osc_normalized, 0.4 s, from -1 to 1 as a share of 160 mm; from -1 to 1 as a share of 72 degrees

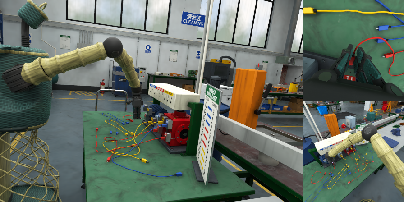R 804 63 88, 10 1 -100, -1 100 1, 13. Base. Camera 390 -1522 533, 31 93 -18, 95 -29 10

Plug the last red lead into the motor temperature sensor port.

[0.045, 0.026, 0.001, 0.000, 0.000, 0.007, 1.00, 0.000, 0.000, 0.000]
